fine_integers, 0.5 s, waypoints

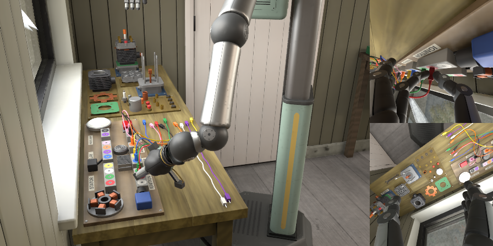R 546 39 455, 0 0 -100, 0 100 0, 126, tips 0 -75 145, 23 74 147, 0 74 147, -23 74 147. L 335 654 58, 66 -38 -65, 43 90 -8, 5, tips 0 12 143, 23 -78 145, 0 -11 146, -23 -89 140. Base. Camera -33 1587 686, 22 -88 -43, -97 -24 -1
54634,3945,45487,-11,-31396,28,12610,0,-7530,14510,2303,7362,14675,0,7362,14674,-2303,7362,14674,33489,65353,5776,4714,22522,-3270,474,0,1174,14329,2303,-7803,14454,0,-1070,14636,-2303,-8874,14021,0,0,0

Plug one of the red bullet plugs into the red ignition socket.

54594,3958,45442,-11,-31399,22,12610,0,-7528,14510,2303,7361,14675,0,7361,14675,-2303,7361,14675,32880,65782,6461,4807,22542,-3077,781,0,1277,14331,2303,-7741,14424,0,-1163,14606,-2303,-8809,14051,2,-10,0
